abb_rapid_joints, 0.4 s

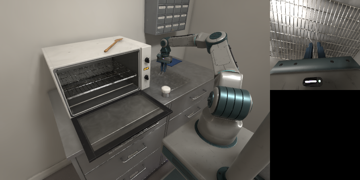R joints -124 -68 -113 71 -62 77 -100, 635 -269 968, 0 0 -100, 96 30 0, 14. Torso joints 574. Camera -58 503 1444, 69 -48 -55, -58 -81 -2
MoveAbsJ [-123.8,-68.4,-112.6,71.0,-61.7,77.4,-100.0], vmax, fine, tool0;
g_MoveTo 13.5;
Set_torso [573.6];

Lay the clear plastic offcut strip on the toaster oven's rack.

MoveAbsJ [-116.3,-61.3,-110.5,89.0,-59.9,70.3,-88.2], vmax, fine, tool0;
g_MoveTo 12.7;
